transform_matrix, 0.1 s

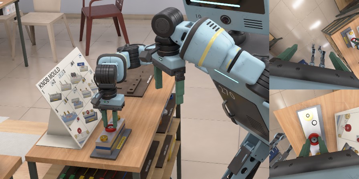R 554 -180 89, 1 -1 -100, 75 -66 1, 27. L 507 200 366, 1 0 -100, 0 -100 0, 110. Base. Camera 1074 1230 920, -37 -83 -42, -90 43 -5
right matrix: 0.659 0.752 0.006 0.554 0.752 -0.659 -0.005 -0.180 0.000 0.008 -1.000 0.089; gripper: 0.027
left matrix: 1.000 0.002 0.006 0.507 0.002 -1.000 -0.003 0.200 0.006 0.003 -1.000 0.366; gripper: 0.110
base: 0.000 0.000 0.000

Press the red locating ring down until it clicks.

right matrix: 0.659 0.752 0.003 0.555 0.752 -0.659 -0.007 -0.181 -0.004 0.007 -1.000 0.078
left matrix: 1.000 0.002 0.005 0.508 0.002 -1.000 -0.003 0.200 0.005 0.003 -1.000 0.365
